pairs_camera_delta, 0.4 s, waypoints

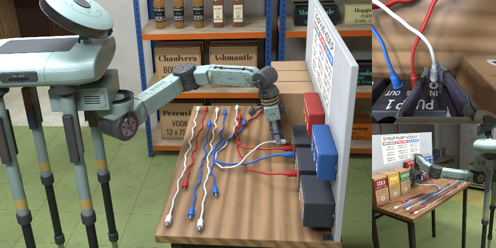R 343 54 1771, 26 88 39, 13 -43 89, 17. Base. Camera 889, -5 -90 -42

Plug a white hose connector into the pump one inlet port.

position x=+1 y=+2 z=+0 rotation rx=-0.5 ry=-0.3 rz=-0.4 grip=-17 | base forward=+0 left=+0 turn_left=+0.0
